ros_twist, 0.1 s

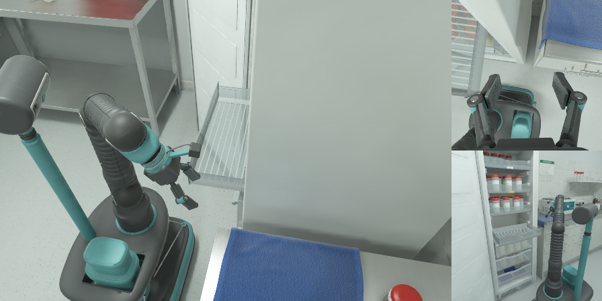R -169 -365 1010, 10 -52 -85, -98 -18 0, 74. Camera -623 -534 1659, 67 13 -73, 19 -98 0

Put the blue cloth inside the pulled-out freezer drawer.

twist: {linear: {x: -0.159, y: -0.119, z: -0.060}, angular: {x: -0.07, y: 0.02, z: -0.24}}
gripper: {position: 0.070}
